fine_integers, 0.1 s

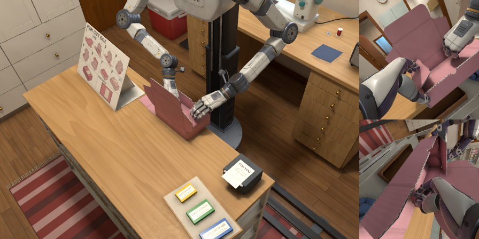R 384 39 876, 58 -18 -80, 19 98 -8, 0, tips 15 42 122, 25 55 125, 4 54 123, -12 52 122, -27 53 109. L 336 234 928, 37 -25 -89, -86 27 -43, 84, tips 15 4 124, 21 -95 126, 4 -96 125, -12 -97 122, -28 -97 106. Base. Camera 1082 917 2092, -43 -48 -77, -69 72 -7
38407,3941,87574,2126,24928,-1753,0,1534,4222,12185,2481,5480,12482,403,5375,12341,-1243,5179,12179,-2741,5323,10876,33562,23443,92827,-16830,23733,-6450,8448,1530,389,12405,2096,-9517,12605,380,-9601,12515,-1233,-9677,12167,-2779,-9748,10587,0,0,0

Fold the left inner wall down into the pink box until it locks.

38267,3582,86594,2100,25069,-1872,0,1935,6872,10791,2003,3809,11684,440,4877,12106,-1170,4760,11997,-2728,5316,10872,33962,22945,92078,-16461,24857,-4225,8211,1524,186,12506,2163,-9429,12630,383,-9599,12514,-1237,-9660,12168,-2773,-9699,10610,-1,14,-1
